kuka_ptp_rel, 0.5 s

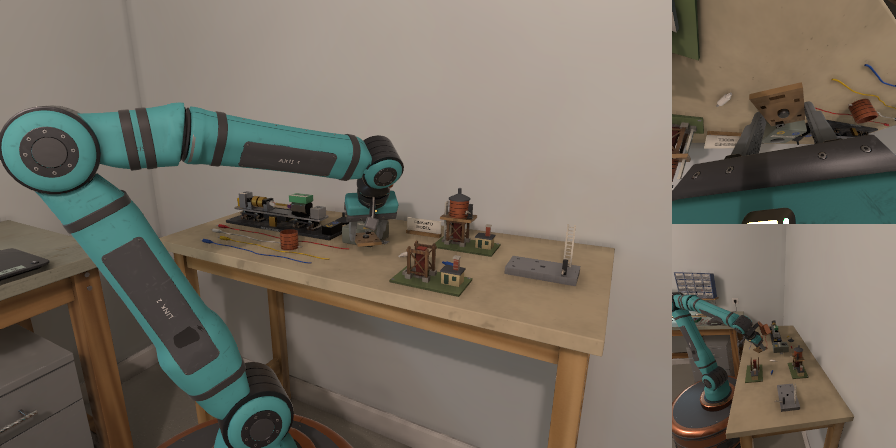R joints 20 -29 131 33 71 -83, 411 -2 71, 31 44 -84, -81 59 1, 55. Camera -340 -675 396, 67 69 -28, 71 -70 -3

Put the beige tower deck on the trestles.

PTP_REL {A1 -0.40, A2 -3.02, A3 0.43, A4 -4.60, A5 -7.86, A6 19.97}
GRIP(45.1)
